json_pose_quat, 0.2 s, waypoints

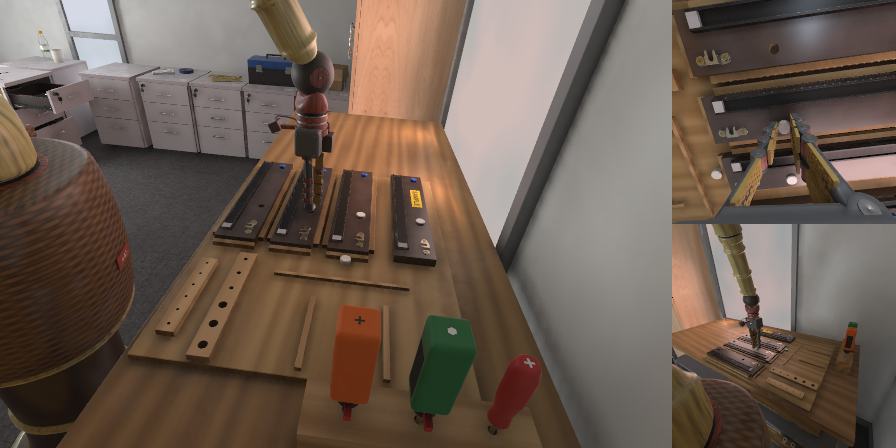R 587 111 65, 1 0 -100, 36 93 0, 20. Base. Camera 494 -615 487, 18 81 -55, 98 -17 6
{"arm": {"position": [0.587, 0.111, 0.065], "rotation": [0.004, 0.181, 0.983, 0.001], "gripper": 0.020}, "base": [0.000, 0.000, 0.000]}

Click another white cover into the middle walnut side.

{"arm": {"position": [0.587, 0.111, 0.060], "rotation": [0.003, 0.181, 0.983, 0.002], "gripper": 0.010}}
